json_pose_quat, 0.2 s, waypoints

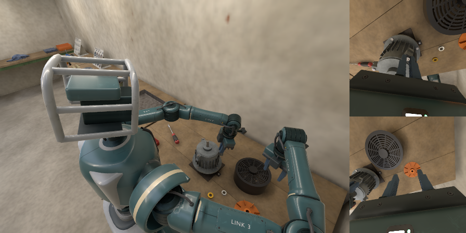R 476 -361 253, 0 1 -100, -16 -99 -1, 50. L 485 -106 173, -9 16 -98, -62 -78 -7, 9. Base. Camera -29 -423 869, 46 64 -61, 76 -64 -10
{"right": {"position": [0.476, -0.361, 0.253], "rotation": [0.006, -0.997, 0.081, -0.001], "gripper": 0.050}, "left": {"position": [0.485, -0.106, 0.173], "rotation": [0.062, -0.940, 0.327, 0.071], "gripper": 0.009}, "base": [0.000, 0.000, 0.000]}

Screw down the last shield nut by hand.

{"left": {"position": [0.485, -0.106, 0.172], "rotation": [0.059, -0.940, 0.329, 0.069], "gripper": 0.007}}
